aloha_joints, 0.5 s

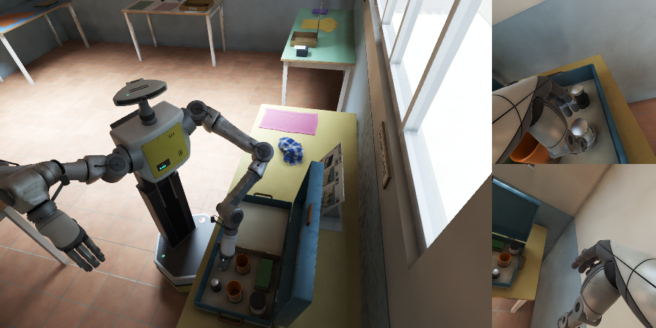R joints 48 124 -18 115 117 -72 24, 456 -492 623, -1 0 -100, 100 3 -1, 85, tips 10 0 134, 25 101 135, 6 102 135, -11 102 131. L joints 64 28 -89 102 40 -40 60, 543 -127 93, -18 -16 -97, -65 76 0, 47, tips 13 -19 134, 25 -82 135, 7 -82 136, -11 -83 132. Torso joints 833. Base. Camera 1061 -474 1326, -48 51 -71, 76 64 -5
[1.122, 0.483, -1.555, 1.775, 0.707, -0.695, 1.047, 0.45, 0.013, -0.019, 0.134, 0.025, -0.082, 0.135, 0.007, -0.082, 0.136, -0.011, -0.083, 0.132, 0.839, 2.163, -0.311, 2.000, 2.037, -1.262, 0.421, 0.82, 0.010, 0.000, 0.134, 0.025, 0.101, 0.135, 0.006, 0.102, 0.135, -0.011, 0.102, 0.131, 0.833, 0.000, 0.000, 0.000]

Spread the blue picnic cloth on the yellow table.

[1.192, 0.699, -1.535, 1.995, 0.722, -0.790, 1.084, 0.31, 0.015, -0.027, 0.134, 0.025, -0.075, 0.135, 0.007, -0.076, 0.136, -0.011, -0.074, 0.132, 0.721, 1.917, -0.258, 2.193, 1.781, -1.198, 0.600, 0.46, 0.014, 0.020, 0.134, 0.025, 0.082, 0.135, 0.006, 0.081, 0.135, -0.011, 0.081, 0.131, 0.834, 0.000, 0.000, 0.000]
